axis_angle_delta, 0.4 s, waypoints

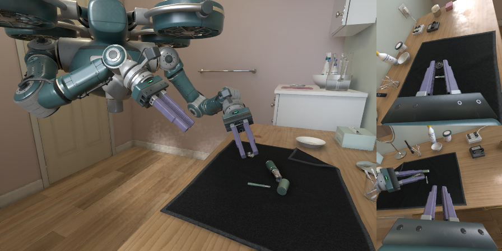R 401 153 179, 49 60 -63, 58 -77 -27, 13. L 425 314 99, 83 -21 -52, -44 -82 -36, 20. Camera 829 5 291, -91 33 -25, 33 94 0

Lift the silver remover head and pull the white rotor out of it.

right position: 0.9 1.0 -1.1; rotation: 0.08 0.06 -0.99 1.6
left position: 0.2 -6.3 2.6; rotation: 0.70 -0.17 -0.70 23.0; gripper: 1.4
